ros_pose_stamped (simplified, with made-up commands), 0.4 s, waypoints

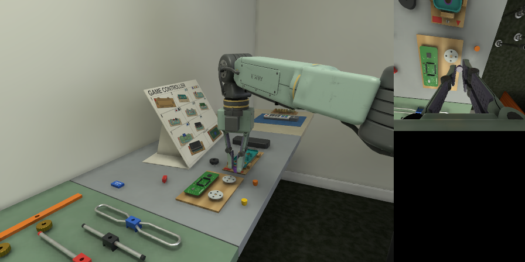R 640 -19 80, 0 1 -100, -96 28 0, 13. Base. Camera 657 561 342, 14 -95 -28, -99 -13 -4
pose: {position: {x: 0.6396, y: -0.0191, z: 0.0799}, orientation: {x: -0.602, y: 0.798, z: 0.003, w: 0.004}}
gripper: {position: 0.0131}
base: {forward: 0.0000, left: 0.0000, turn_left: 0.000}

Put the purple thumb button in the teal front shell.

pose: {position: {x: 0.6296, y: -0.1288, z: 0.0774}, orientation: {x: -0.516, y: 0.857, z: 0.000, w: 0.002}}
gripper: {position: 0.0109}
base: {forward: 0.0001, left: 0.0001, turn_left: 0.000}
